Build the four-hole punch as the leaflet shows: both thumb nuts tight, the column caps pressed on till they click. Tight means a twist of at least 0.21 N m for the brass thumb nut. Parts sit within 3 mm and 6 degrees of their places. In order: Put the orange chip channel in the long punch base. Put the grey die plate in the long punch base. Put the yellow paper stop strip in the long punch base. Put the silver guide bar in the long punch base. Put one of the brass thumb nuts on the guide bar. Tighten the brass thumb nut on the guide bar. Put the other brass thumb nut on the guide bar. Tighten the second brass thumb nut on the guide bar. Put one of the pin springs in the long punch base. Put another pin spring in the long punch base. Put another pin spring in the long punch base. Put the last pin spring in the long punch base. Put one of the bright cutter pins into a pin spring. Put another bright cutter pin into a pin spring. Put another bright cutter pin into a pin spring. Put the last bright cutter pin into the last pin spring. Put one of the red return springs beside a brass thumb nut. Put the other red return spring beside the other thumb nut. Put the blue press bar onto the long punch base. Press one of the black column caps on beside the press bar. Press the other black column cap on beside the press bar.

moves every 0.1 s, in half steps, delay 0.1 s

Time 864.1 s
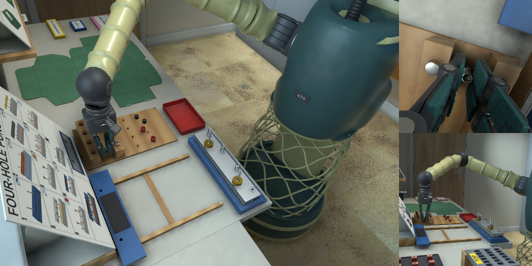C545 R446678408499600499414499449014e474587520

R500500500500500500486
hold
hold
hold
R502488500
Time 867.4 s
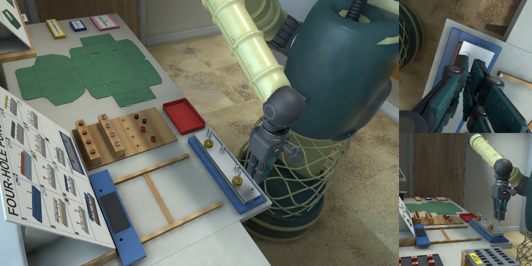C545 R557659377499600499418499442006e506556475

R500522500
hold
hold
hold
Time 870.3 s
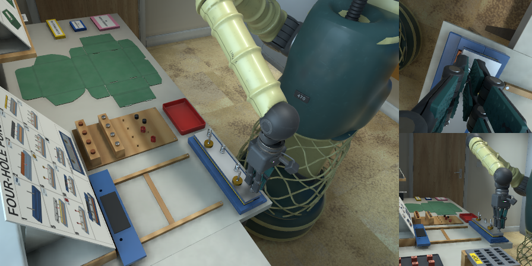C545 R557667376500600499419499442006e505560472

R500506500
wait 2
R500502500e496506499
R500498500e496506501
hold
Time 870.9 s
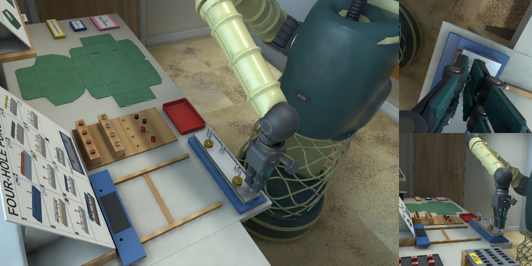C545 R557668376500600499418499442006e505560471

hold
R502502500
R502506500
R500506500
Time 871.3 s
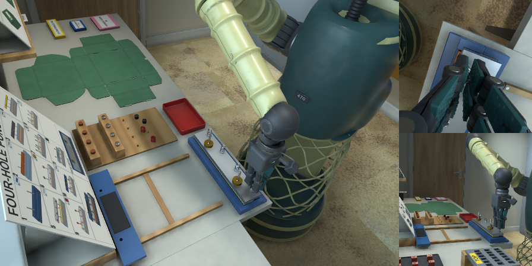C545 R557668376500600499418499442006e504560472

hold
hold
R500502500
R500498500
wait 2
R502504500
R500508500
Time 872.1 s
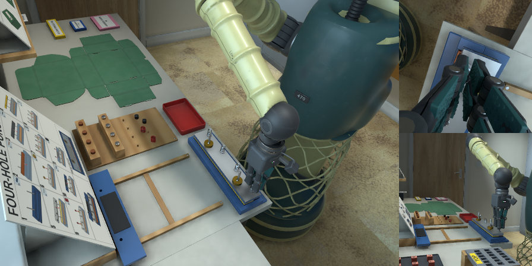C545 R557667376500600499419499442006e505560472

R500506500
hold
hold
R500502500
R500498500
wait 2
R500504500
R500508500
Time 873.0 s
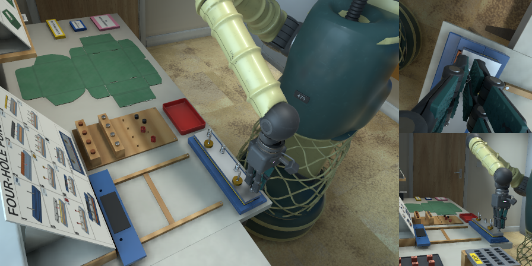C545 R557667376500600499419499442006e505560472

hold
hold
R502502500
R502498500
hold
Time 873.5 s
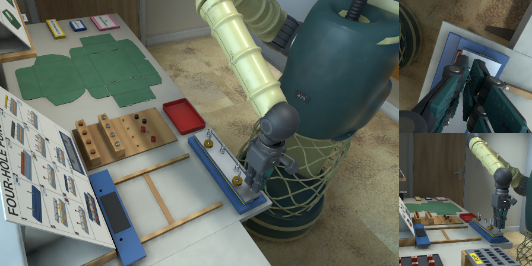C545 R557668376500600499418499442006e505560472

hold
R502502502
R502506500
R500506500
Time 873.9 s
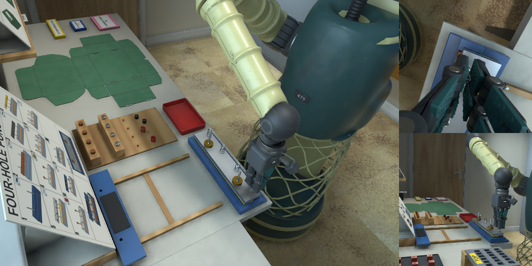C545 R557668376500600499419499442006e505560471

hold
hold
R500502500500500500518
hold
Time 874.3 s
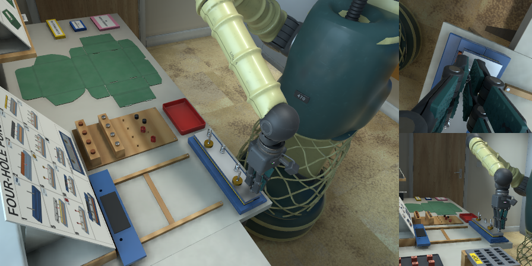C545 R557668376500600499419499442006e505560471

hold
hold
R500494500
R500484500e497498505
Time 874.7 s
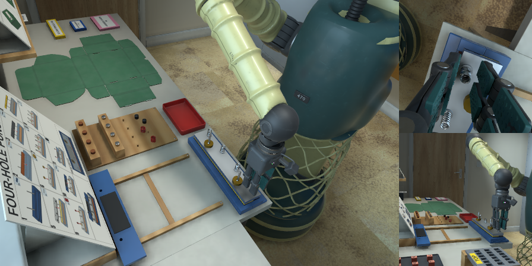C545 R557668376500600499419499442024e505560471

R493462504e496490517
R479434507e494480536
R454434515500498500500e483484551
R424464526e466500559
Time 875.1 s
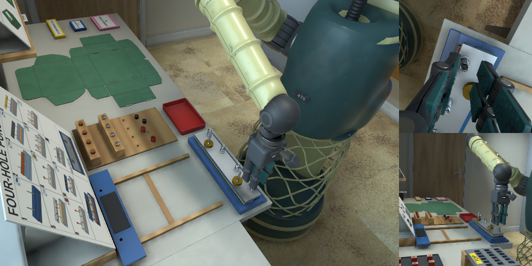C545 R555660377500600499418499442024e504558476

R402494530502498500500e457516561
R396506532e457522561
R398506531500498502500e458524559
R398506529500496502500
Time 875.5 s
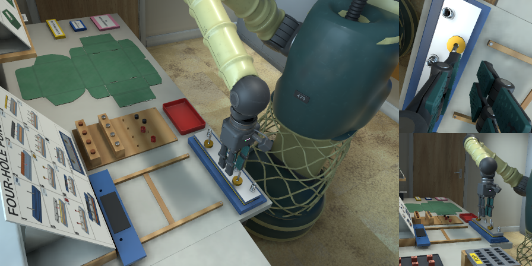C545 R536656383500600499419500441024e496560489

R398508531
R398508531500498500500e468524557
R398506531e469528554
R396506532500498502500e473526551
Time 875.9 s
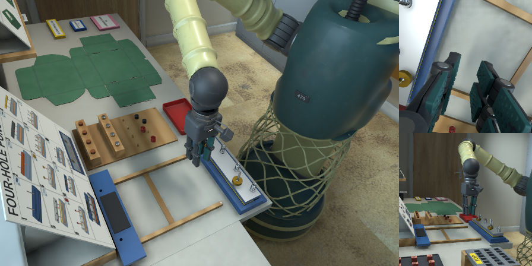C545 R513658390500600499421499439024e487565502

R400506531500496502500e476524547
R400506531e477524544
R398508531500498502500e481524541
R396506532500498502500e482524539
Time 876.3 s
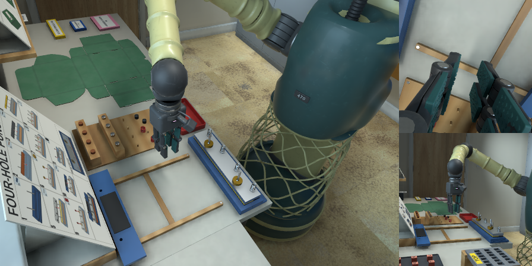C545 R491659398500600499422499437024e482571513

R398506531e483524535
R400506531500498500500e486522530
R410510527e487524524
R431518520500498502500e489522517
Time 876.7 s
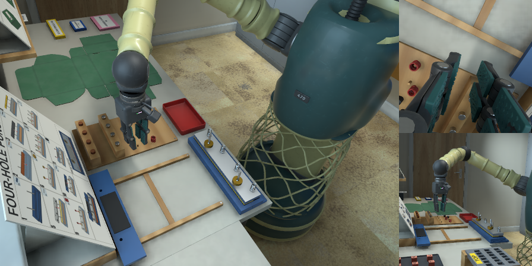C545 R468661405500600499423499436024e478577521

R458518512
R482508504
hold
hold
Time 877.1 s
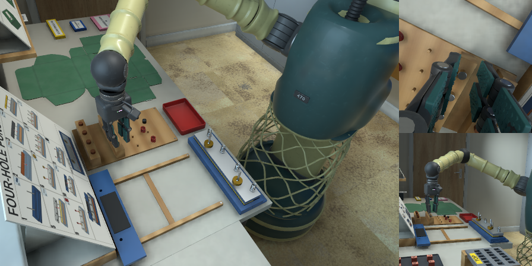C545 R457664408500600499423499436024e476580523

hold
R504520499
R504540499
R502544500
